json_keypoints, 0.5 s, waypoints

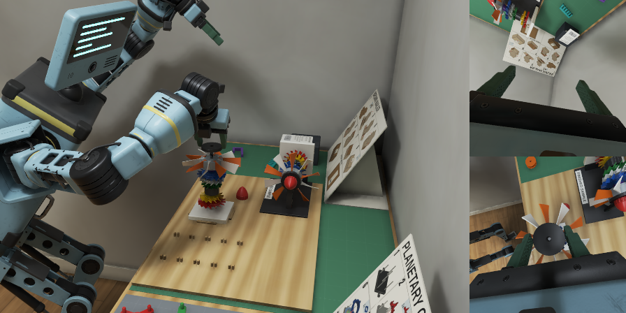R 569 -228 1028, 16 51 -85, 95 -31 0, 57. L 603 48 1267, 71 0 -71, 0 100 0, 110. Base. Camera 493 -1432 1503, 11 91 -39, 99 -11 2
{"right": {"points": [549.0, -288.6, 1129.8, 532.2, -215.7, 1028.5, 605.1, -239.4, 1028.3]}, "left": {"points": [518.4, 47.7, 1351.7, 603.0, 112.8, 1266.7, 603.2, -17.2, 1266.7]}, "base": [0.0, 0.0, 0.000]}

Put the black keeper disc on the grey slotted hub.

{"right": {"points": [549.2, -288.9, 1123.4, 537.1, -217.6, 1022.0, 600.5, -238.1, 1021.9]}, "left": {"points": [518.1, 47.6, 1351.9, 602.8, 112.7, 1267.0, 603.0, -17.3, 1267.0]}, "base": [0.2, 0.1, 0.000]}
